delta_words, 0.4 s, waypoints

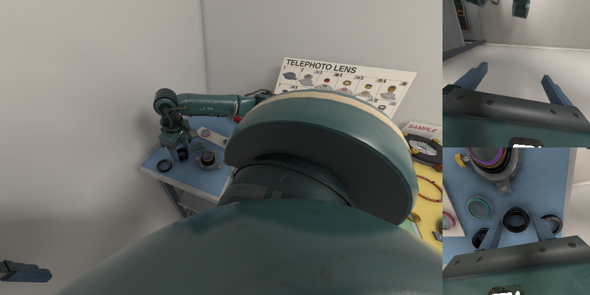R -153 424 372, 0 100 0, -36 0 -93, 60. L -350 345 -39, -1 100 -1, -53 -1 -85, 110. Base. Head -58 47. Camera 1304, 0 73 68, 100 0 0

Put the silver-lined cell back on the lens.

R down 5 tipaway 0 close 40 L right 0
